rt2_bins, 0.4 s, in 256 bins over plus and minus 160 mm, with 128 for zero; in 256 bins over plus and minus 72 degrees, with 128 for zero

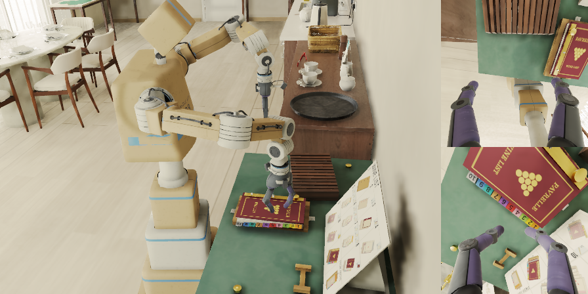R 422 -285 134, 0 0 -100, 90 43 0, 37, tips 0 -27 146, 0 26 146. L 395 111 304, 0 0 -100, 0 -100 0, 126, tips 0 75 146, 0 -74 147. Base. Camera 319 -1424 1007, -7 87 -48, 100 4 -6

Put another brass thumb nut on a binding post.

0 107 90 118 128 128 168 179 128 127 128 128 128 128 128 128 128 128 128 128 0 128 128 128 128 128 128 128 128 128
